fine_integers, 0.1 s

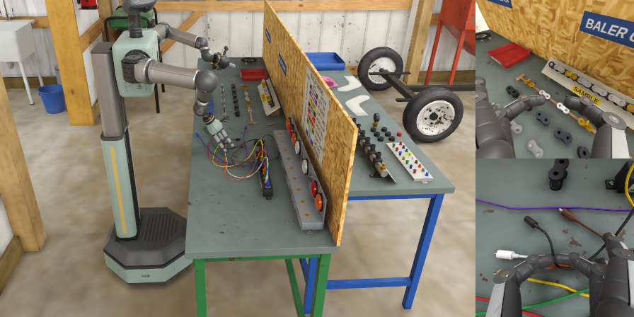R 487 -120 25, 57 3 -82, 10 -99 3, 0, tips 0 -10 129, 23 81 143, 0 6 131, -23 80 144. L 562 517 226, 73 50 -47, 57 -82 1, 25, tips 0 23 129, 23 -102 129, 0 -20 131, -23 -103 129. Base. Camera 429 -2123 1057, 5 87 -49, 100 -5 0
48723,-11966,2464,-29927,-1681,-9315,0,0,-993,12900,2303,8095,14339,0,569,13137,-2303,7990,14419,56169,51676,22650,-23500,-7415,-14190,2526,0,2268,12900,2303,-10225,12925,0,-2028,13055,-2303,-10280,12905,0,0,0

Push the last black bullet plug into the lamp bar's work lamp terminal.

48678,-12007,2335,-29876,-1610,-9280,2280,0,-2251,12932,2303,9886,13215,0,2081,13065,-2303,9907,13231,56186,51647,22673,-23501,-7414,-14194,2539,0,2302,12916,2303,-10177,12946,0,-2037,13047,-2303,-10293,12868,-3,-1,0
